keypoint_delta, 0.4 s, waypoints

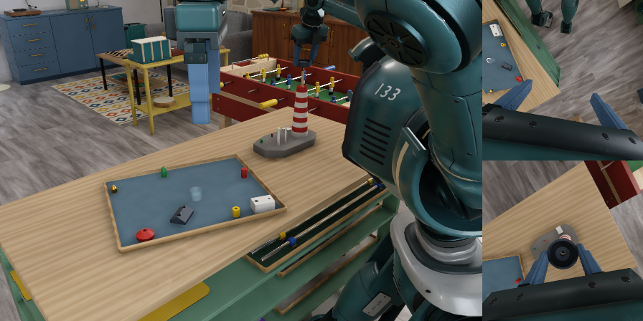R 206 325 1379, -11 96 26, 90 -2 43, 53. L -46 170 520, 0 100 0, -6 0 -100, 110. Base. Camera 622, 0 45 89, 100 1 0

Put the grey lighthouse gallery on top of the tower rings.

R500525499509499505491499496 B500500500
